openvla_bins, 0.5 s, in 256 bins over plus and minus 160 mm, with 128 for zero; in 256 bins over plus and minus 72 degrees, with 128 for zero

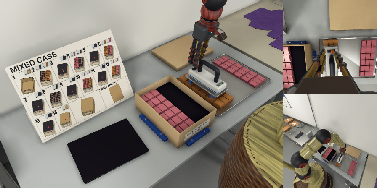R 239 -149 1077, -6 66 75, 79 -43 44, 32. Base. Camera 778, -1 -72 -69

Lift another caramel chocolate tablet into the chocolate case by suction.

117 138 134 129 128 128 63 128 128 128
